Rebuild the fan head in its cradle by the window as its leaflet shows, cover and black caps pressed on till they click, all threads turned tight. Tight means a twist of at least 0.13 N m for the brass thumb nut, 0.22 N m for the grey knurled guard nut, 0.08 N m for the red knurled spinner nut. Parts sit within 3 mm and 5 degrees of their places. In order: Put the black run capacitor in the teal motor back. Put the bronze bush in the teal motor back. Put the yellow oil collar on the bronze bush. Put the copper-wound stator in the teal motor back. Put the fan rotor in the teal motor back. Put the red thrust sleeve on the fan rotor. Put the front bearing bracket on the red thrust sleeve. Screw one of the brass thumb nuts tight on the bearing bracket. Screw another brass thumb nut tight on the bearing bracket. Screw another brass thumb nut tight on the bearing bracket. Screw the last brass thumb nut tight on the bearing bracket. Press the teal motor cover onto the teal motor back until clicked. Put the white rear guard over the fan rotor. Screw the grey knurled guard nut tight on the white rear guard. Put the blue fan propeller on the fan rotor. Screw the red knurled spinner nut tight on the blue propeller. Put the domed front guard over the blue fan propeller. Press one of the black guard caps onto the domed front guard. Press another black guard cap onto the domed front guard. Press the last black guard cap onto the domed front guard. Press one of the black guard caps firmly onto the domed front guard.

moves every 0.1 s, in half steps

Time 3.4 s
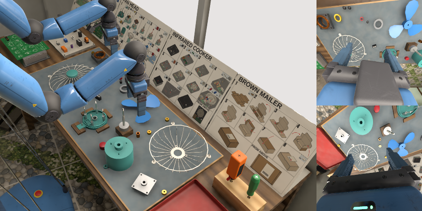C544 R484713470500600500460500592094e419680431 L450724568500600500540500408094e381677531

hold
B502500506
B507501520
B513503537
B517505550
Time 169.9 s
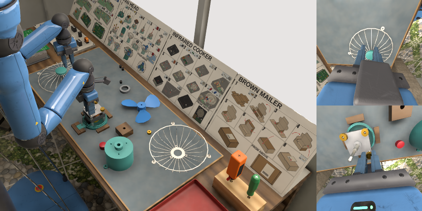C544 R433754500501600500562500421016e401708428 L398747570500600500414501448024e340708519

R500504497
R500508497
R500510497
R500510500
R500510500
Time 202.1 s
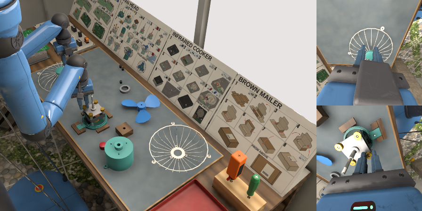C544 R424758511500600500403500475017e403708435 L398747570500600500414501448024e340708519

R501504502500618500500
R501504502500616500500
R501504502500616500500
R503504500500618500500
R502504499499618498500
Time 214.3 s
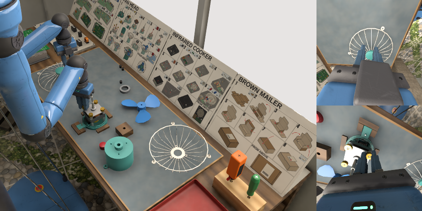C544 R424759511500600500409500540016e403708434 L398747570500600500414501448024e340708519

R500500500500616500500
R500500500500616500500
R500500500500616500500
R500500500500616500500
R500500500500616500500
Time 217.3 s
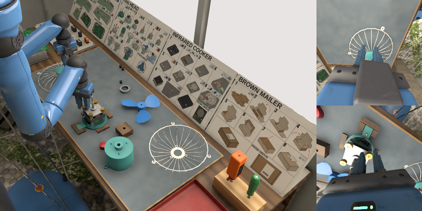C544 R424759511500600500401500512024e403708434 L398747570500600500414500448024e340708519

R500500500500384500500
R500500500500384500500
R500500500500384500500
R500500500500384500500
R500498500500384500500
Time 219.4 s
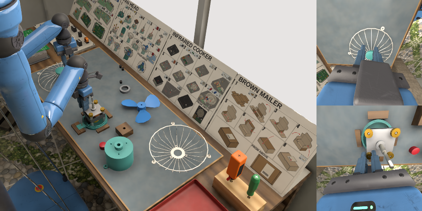C544 R425759511500600500572500431016e403708435 L398747570500600500414500448024e340708519

R500500500500574500500
R500500500500606500500
R500500500500614500500
R500500500500616500500
R500500500499616498500
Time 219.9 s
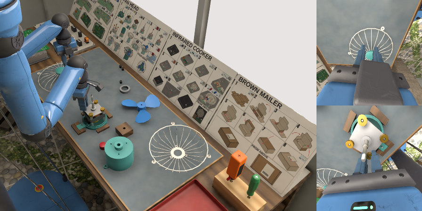C544 R425759511500600500479500402016e403708434 L398747570500600500414501448024e340708519

R500500500499616498500
R500500500500616500500
R500500500500616500500
R500500500500616500500
R500500500500616500500
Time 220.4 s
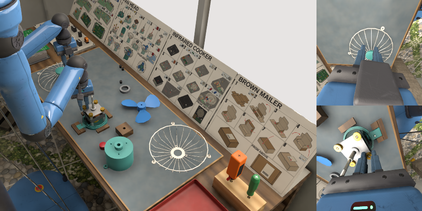C544 R424759511500600500403500475016e403708434 L398747570500600500414501448024e340708519

R500500500500616500500
R500500500500610500500
R500500500500600500500
R500500500500594500500
R500500500500592500500
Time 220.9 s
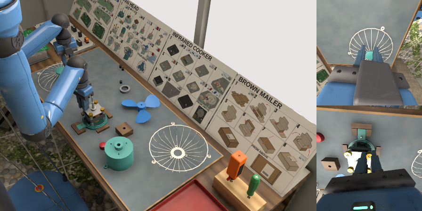C544 R424759511500600500426500567016e403708434 L398747570500600500414501448024e340708519

R500500500500592500500
R500500500500592500500
R500500500500592500500
R500500500500592500500
R500500500500592500500
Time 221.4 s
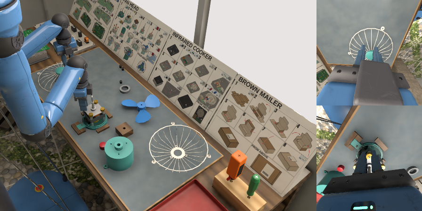C544 R424759511500600500502500600017e403708434 L398747570500600500414500448024e340708519

R500500500500594500500
R500500500500594500500
R500500500500592500500
R500500500500570500500
R500500500500536500500
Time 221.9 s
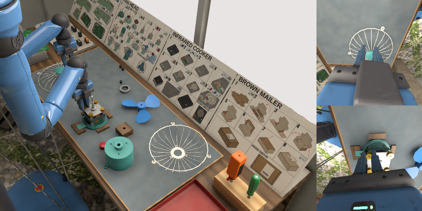C544 R424759511500600500570500572017e403708434 L398747570500600500414501448024e340708519

hold
hold
R500500500500502500510
R500500500500502500507
hold
hold
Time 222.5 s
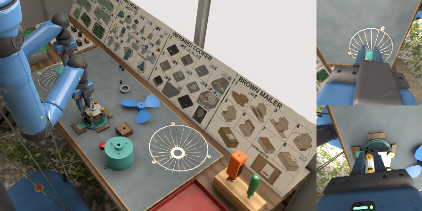C544 R424759511500600500571500570024e403708434 L398747570500600500414500448024e340708519

R500494500
R500476500
R500454500
R500434500
R500428500
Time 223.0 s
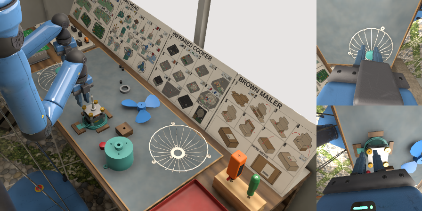C544 R425750511500600500571500570023e403708436 L398747570500600500414500448024e340708519

R500444500502500499500
R500464500503500498500
R500484500
R500496500
hold
hold
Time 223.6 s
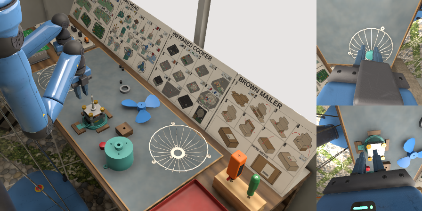C544 R425741511501600502571498570023e404708437 L398747570500600500414500448024e340708519

B498498500
B491491500
B482482499
R499498493503500500500 B476476499
R498496488 B475476499
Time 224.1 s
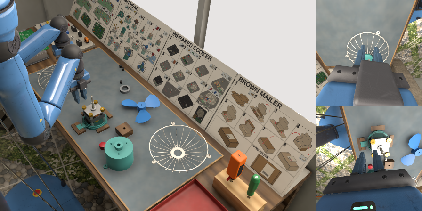C544 R424741503501600502572498570023e403708427 L398748562500600500414500449024e339708510

B478480499
B487488500
hold
hold
hold
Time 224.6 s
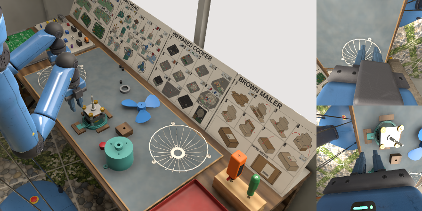C544 R422741493501600503572497570023e401708419 L396747552500600500414501449024e337708501

hold
hold
hold
hold
hold
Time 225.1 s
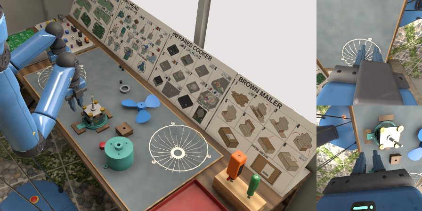C544 R422741492501600503572497570023e401708419 L396747551500600501414501449024e338708501

hold
hold
R522502480500486500526 L506498511500476500500
R547504457500470500500 L513496520500452500500
R566506442500458500500 L518496529500434500500
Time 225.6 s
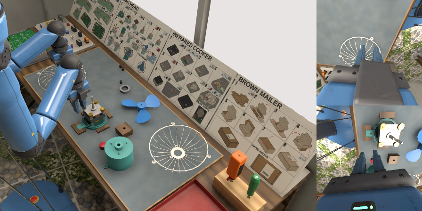C544 R427742489500600503563498577028e401708416 L398747555501600500425500434024e340707503

R578508437497450500500 L522496537501422502500
R582510436497448500500 L524496542501416502500
R582508436499448498500 L522498544500416500500
R581508435497448497500 L521498542500416500500
R581508432497448497500 L521496539500414500500
